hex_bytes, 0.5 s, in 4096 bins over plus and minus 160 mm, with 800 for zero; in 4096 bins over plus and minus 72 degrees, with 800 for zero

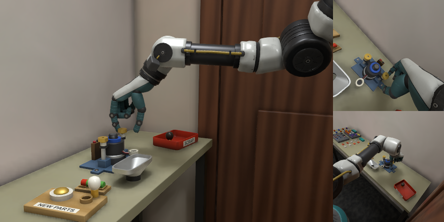R -100 201 856, 0 100 0, -99 0 16, 18, tips 15 24 124, 14 72 126, 7 44 74, -10 40 66, -21 39 60. Base. Camera 284, 0 18 98, 100 0 0

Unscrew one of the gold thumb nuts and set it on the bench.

82388C802800800800D2380080080080C7FF8038008008008008008008008008008027FE802
